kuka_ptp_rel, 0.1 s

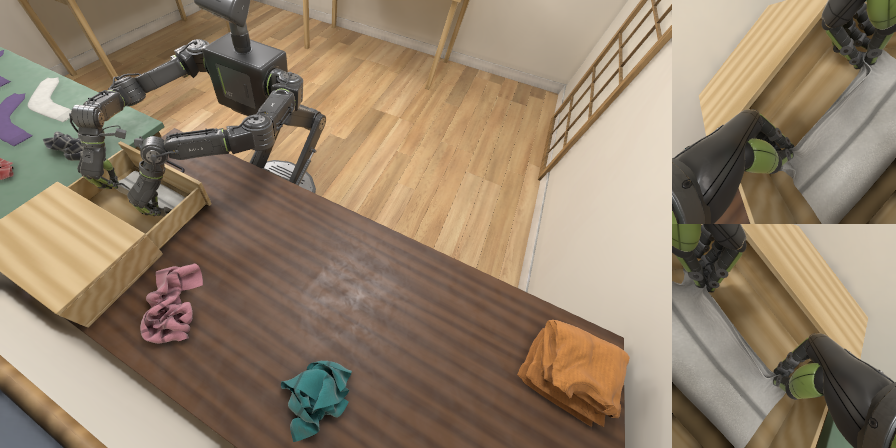R joints 82 21 -61 66 60 -79 20, 649 -117 74, -8 -3 -100, 95 31 -9, 0, tips 17 40 125, 22 53 126, 8 51 125, -12 47 121, -27 48 109. L joints 98 20 -95 63 84 -63 27, 651 78 75, -8 2 -100, -94 33 8, 0, tips 17 -44 124, 22 -54 127, 2 -48 124, -13 -47 122, -27 -49 110. Torso joints 245. Base. Camera 907 853 886, -51 -23 -83, -48 88 5

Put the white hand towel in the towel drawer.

R: PTP_REL {A1 0.10, A2 -1.42, A3 -0.14, A4 -3.38, A5 0.12, A6 0.72, A7 -1.69}
L: PTP_REL {A1 -0.86, A2 -1.71, A3 0.25, A4 -3.68, A5 0.59, A6 -0.18, A7 -2.00}
